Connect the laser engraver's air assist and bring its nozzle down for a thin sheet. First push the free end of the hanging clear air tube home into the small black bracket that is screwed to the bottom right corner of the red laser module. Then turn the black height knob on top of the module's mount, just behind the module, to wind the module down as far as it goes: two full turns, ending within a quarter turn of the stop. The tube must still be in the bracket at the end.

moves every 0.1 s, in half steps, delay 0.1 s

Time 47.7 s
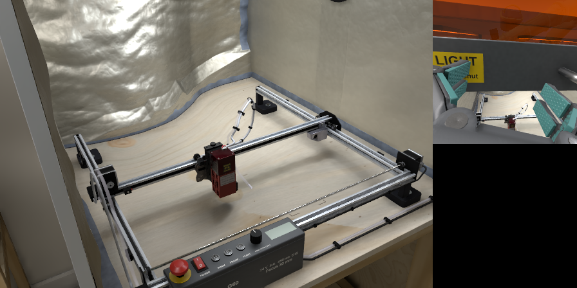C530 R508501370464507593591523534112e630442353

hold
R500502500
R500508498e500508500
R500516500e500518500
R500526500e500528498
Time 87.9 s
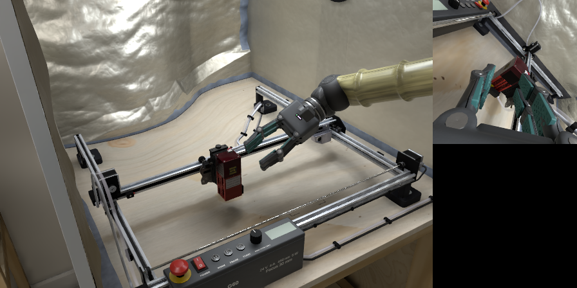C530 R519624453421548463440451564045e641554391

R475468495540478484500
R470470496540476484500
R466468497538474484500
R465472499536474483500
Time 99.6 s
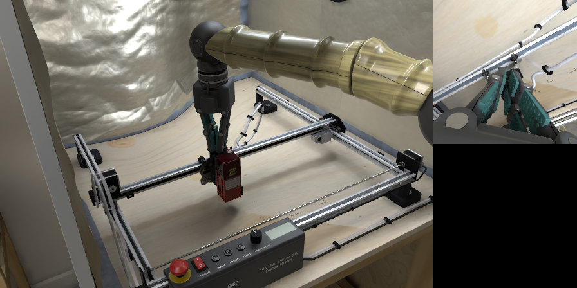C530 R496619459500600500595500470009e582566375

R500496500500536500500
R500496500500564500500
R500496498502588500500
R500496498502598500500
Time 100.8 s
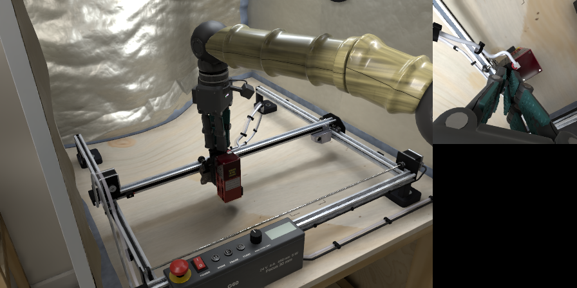C530 R496619459499600500442499418009e578563371

R500496498500600498500
R500498498500600498500e493502496
R500498498500600498500
R502498498500600498500
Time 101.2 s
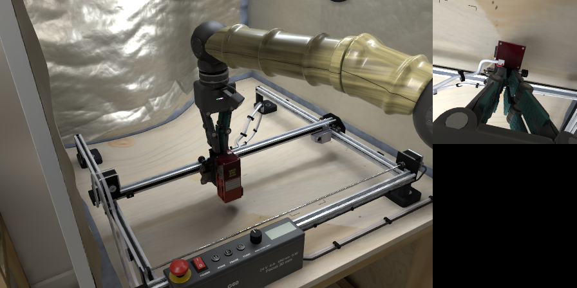C530 R496619459499600500402499480009e577563369

R502498498500602498500
R500498498500600498500
R500498498500602498500
R500498498500600498500
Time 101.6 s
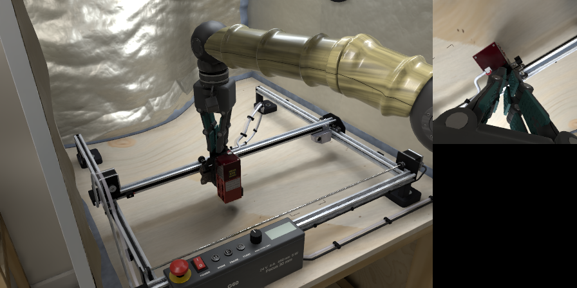C530 R496619459499600500415499553009e575562367

R502498498500602498500
R502498498500602498500
R502498498500600498500
R500498498500600498500
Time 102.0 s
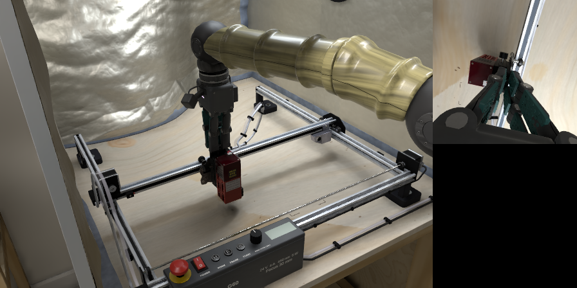C530 R496619459499600500476500597009e573562365

R500498498498594498500
R500498498498558498500
R500498498500520498500
hold
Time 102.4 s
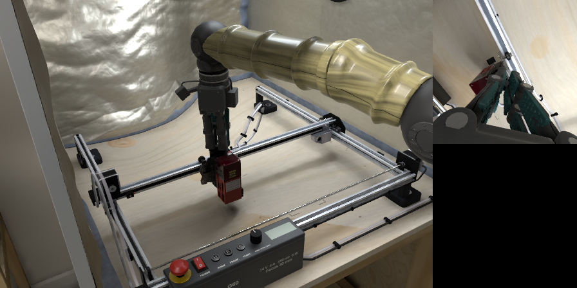C530 R496619459500600500530500595009e571563365

hold
R502498498500500498517
hold
hold
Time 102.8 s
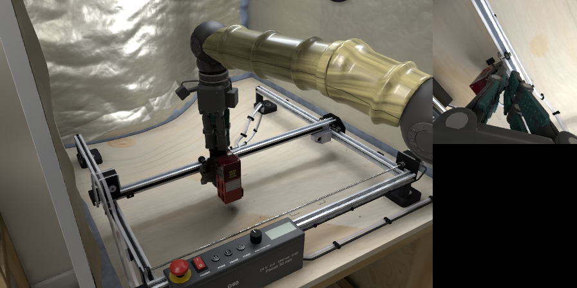C530 R496619459500600500530500595015e571563365

R500500500500498500500
hold
hold
hold
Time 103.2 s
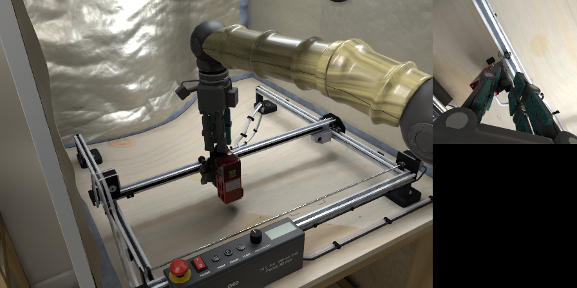C530 R496619459500600500530500596026e571563365

R500496500500484500500
R500494500500464500500
R500496500500434500500
R498498498500408500500
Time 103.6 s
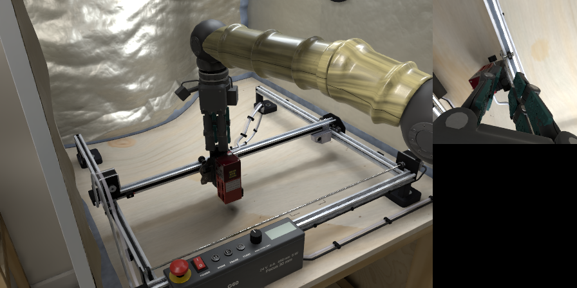C530 R496618459500600500502500600026e572563365

R498498498500396500500
R500498500500394502500e515496516
R502498500498392502500
R502500500498392500500
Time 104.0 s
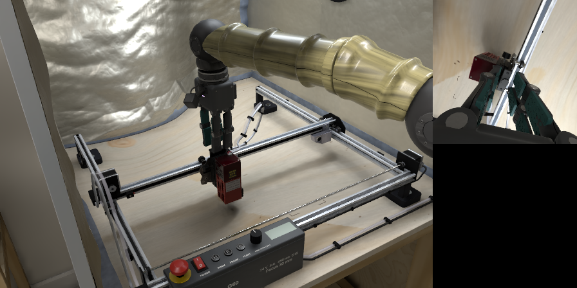C530 R496618459500600500430500572026e575563368

R498500498500394500500
R498498500500394500500
R502498500500392500500
R500502500500392502500
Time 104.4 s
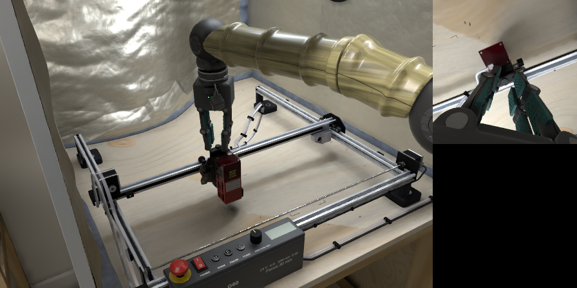C530 R496618459500600500400500500026e576563369

R498500498500394502500
R500498498500392500500
R500498500500394500500
R500500500498394500500
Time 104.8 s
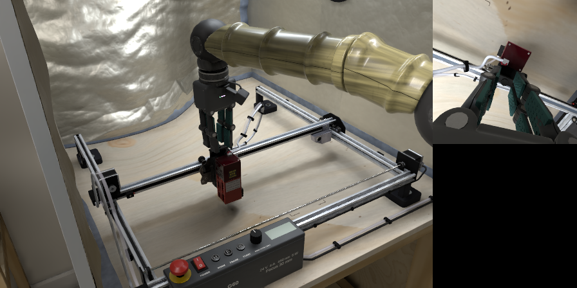C530 R496618459500600500431500427026e578563370

R500500500500394500500
R498498500500394500500
R500498498500394500500
R500500498500394500500
